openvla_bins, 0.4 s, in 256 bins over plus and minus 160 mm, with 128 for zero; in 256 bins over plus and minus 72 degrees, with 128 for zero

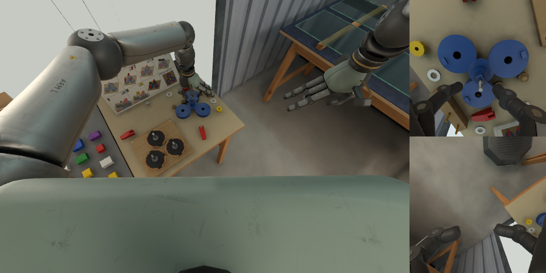R 356 -102 483, 0 43 90, -100 1 0, 45, tips 0 -32 129, 23 101 131, 0 31 130, -23 101 131. L -64 -208 789, 5 42 90, -99 11 0, 44, tips 0 31 145, 23 -102 129, 0 -30 146, -23 -101 131. Base. Camera 725, 0 -42 -91

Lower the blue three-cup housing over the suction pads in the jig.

128 128 128 128 128 128 91 128 128 128 128 128 128 128 128 128 128 128 128 128 129 131 128 128 128 88 128 128 128 128 128 128 128 128 128 128 127 127 128 128 128
